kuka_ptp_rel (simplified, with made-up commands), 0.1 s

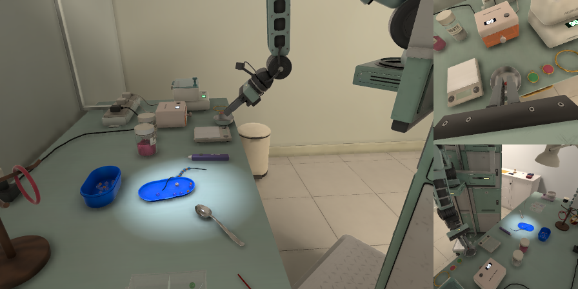R joints -22 51 -6 133 152 51 3, 661 83 703, 52 49 -69, 68 -73 0, 7. Torso joints 567. Camera 0 709 1016, 68 -59 -44, -66 -75 -1

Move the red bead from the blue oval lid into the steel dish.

PTP_REL {A1 -0.23, A2 0.79, A3 0.14, A4 -0.86, A5 0.37, A6 -0.10, A7 0.01}
GRIP(0.3)
